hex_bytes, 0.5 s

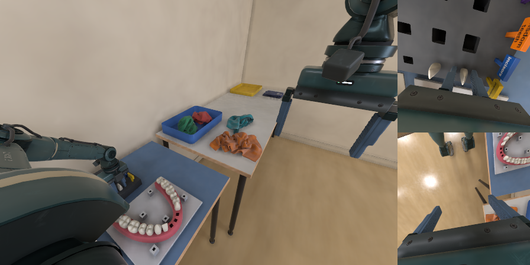R 219 153 230, 0 100 0, -82 0 58, 110. L -382 592 462, 1 100 -1, 54 1 84, 33. Base. Camera 646, 0 52 85, 100 0 0

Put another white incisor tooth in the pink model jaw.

8008008008008008000007F980280380C8117EDE18800800800
